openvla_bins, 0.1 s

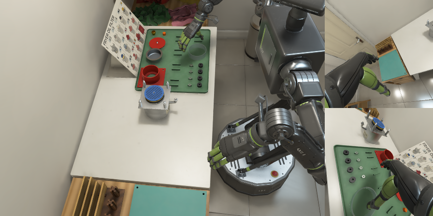R 174 -361 1694, 10 57 81, -80 53 -28, 96, tips 15 -22 117, 21 116 118, 4 117 119, -12 117 116, -28 114 95. L 212 149 935, 10 56 82, 99 -10 -5, 96, tips 15 12 123, 21 -106 124, 4 -106 125, -13 -107 122, -28 -104 102. Base. Camera 2087, -9 -57 -82

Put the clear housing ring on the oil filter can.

136 123 143 128 129 132 255 128 128 128 128 128 128 128 128 128 128 128 128 128 128 128 128 128 128 128 128 128 255 128 128 128 128 128 128 128 128 128 128 128 128 128 128 128 128 128 128
